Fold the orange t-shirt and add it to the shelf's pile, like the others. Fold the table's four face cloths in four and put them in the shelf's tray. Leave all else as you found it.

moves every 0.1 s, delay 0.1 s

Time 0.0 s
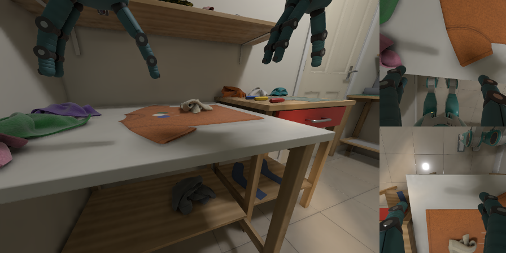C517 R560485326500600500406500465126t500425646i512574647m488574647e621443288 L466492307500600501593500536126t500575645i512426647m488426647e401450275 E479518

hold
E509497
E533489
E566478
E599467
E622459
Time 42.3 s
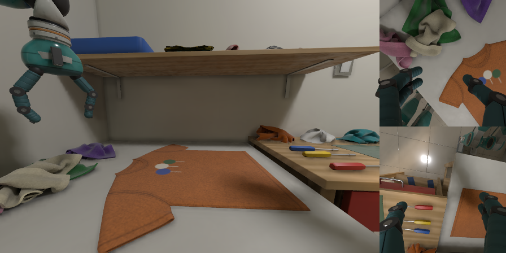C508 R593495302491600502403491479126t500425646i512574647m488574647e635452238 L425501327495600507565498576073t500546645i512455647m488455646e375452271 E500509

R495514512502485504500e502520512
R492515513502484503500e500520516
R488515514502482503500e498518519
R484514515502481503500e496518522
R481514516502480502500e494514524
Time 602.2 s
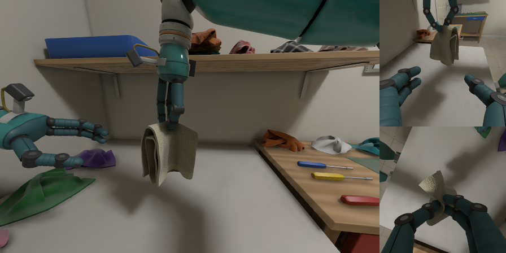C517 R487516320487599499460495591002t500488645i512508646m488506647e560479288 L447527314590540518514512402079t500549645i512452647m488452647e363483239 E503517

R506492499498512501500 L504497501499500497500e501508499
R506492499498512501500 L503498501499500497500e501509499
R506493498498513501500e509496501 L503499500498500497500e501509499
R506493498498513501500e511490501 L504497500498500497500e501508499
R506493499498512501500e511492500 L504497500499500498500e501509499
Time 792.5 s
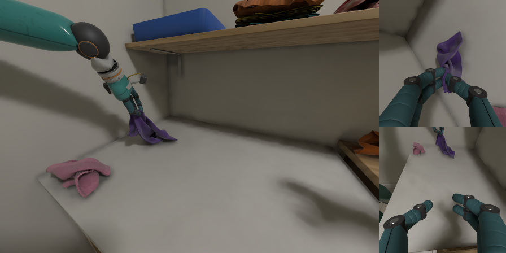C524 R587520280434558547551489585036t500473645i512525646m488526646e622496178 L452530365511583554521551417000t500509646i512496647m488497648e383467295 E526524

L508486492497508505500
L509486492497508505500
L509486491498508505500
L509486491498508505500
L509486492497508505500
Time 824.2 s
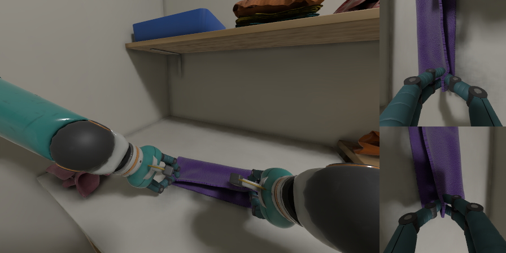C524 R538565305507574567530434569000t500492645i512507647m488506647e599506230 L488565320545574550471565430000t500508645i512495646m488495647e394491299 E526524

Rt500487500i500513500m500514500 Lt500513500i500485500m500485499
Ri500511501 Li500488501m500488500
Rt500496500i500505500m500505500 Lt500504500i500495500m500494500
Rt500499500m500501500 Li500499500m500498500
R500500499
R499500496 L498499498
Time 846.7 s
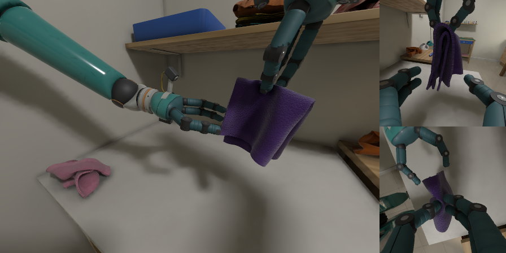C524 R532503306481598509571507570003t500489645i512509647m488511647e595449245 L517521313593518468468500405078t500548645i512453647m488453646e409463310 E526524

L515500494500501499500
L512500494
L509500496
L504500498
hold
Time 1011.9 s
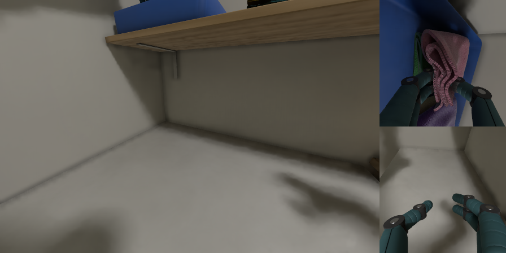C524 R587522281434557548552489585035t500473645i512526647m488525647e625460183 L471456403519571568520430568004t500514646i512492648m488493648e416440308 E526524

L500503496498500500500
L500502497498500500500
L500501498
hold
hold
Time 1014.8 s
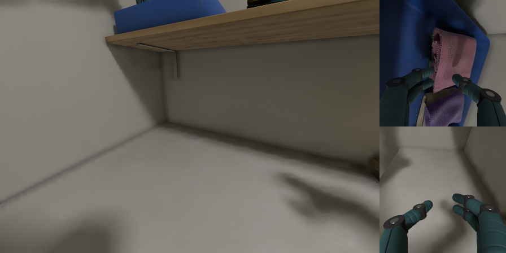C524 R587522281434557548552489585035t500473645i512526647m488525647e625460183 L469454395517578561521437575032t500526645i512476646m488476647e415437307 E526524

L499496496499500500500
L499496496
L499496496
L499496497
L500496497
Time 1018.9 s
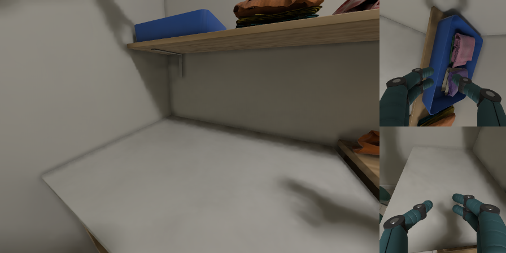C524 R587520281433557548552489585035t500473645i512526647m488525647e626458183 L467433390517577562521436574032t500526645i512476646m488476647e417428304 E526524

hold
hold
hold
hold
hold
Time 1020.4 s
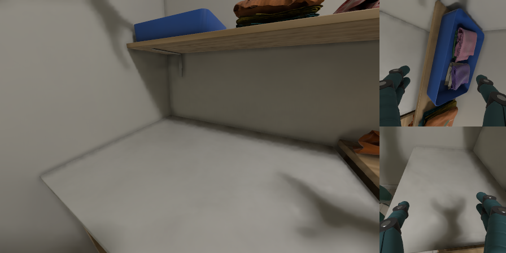C524 R586519278434557548552488585126t500426646i512572647m488573647e626460179 L470431380519576562522435572126t500574645i512429647m488427647e412428301 E526524

R499498497t500499500 L504498489501502499500t500500501i500498500
R498499496 L504498489
R498500496 L505499489t500499500
R499499497t500501500 L505499489501501500500
R499499497 L504499489
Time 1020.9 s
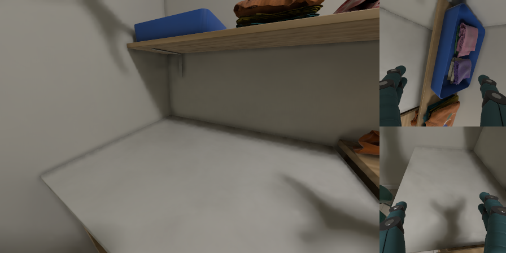C524 R585518276434557548552489585126t500424646i512574647m488574646e626458177 L473431374521575563523434571126t500575646i512426646m488426646e409428300 E526524

R498499497 L504499489500501499500
R498499497 L504499488500501499500
R499499496 L504499489501501499500
R499499496 L505499489
R498499497 L505499489500502500500
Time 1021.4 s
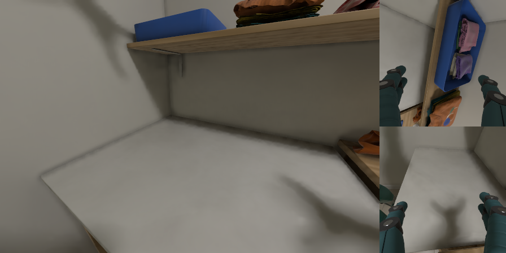C524 R584518274434557548552489585126t500425646i512574647m488574646e625458175 L475430368524573564523432570126t500575645i512426646m488426646e407428299 E526524

R498499497 L504499489500502500500
R499499497 L504499489501501499500
R499499497 L504499489
R498499497 L504499489500501499500
R498499497 L505499489
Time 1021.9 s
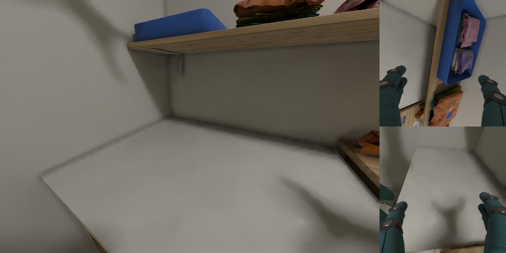C524 R583517272434557548552489585126t500425646i512574647m488574646e625457173 L478430361525572564524431568126t500575645i512426646m488426646e405427298 E526524

R499499497 L504499490500501500500
R499500498 L503500492501501500500
R499500499 L502500495
L501500498
hold
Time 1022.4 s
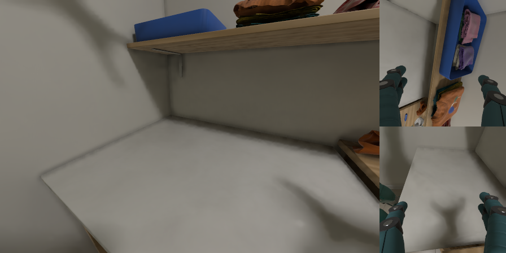C524 R582517271433557548552489585126t500425646i512574647m488574646e625456173 L479430357527572564525430567126t500575645i512426646m488426646e404427298 E526524

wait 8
R500500499
hold
hold
hold
hold
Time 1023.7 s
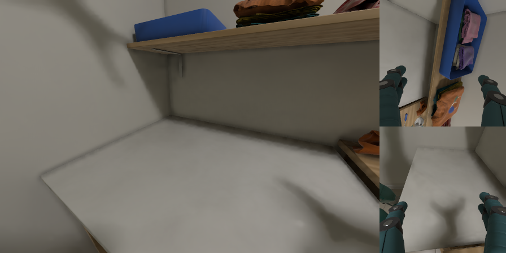C524 R583517271433557548552489585126t500425646i512574647m488574646e625456172 L479429357527572564525430567126t500575645i512426646m488426646e404427298 E526524

hold
hold
hold
hold
hold
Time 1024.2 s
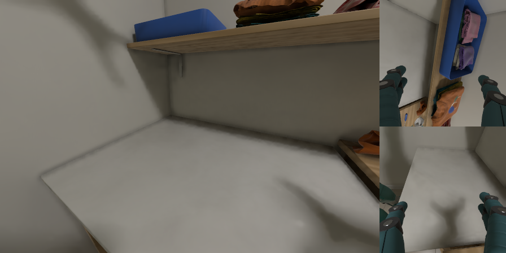C524 R583517271433557548552489585126t500425646i512574647m488574646e625456172 L479429357527572564525430567126t500575645i512426646m488426646e404427298 E526524

done
